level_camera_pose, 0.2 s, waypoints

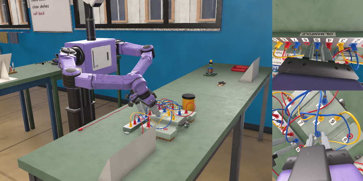R 90 514 1291, 45 86 22, 43 0 -90, 27. L 31 557 1401, 32 87 -38, 76 0 65, 27. Base. Camera 605, -1 29 96, 100 3 0
R523629573545586522543500410027 L508639600532587462576500565027 B500500500

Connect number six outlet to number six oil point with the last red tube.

R523629573545587521544500410027 L508639600532587462576500564027
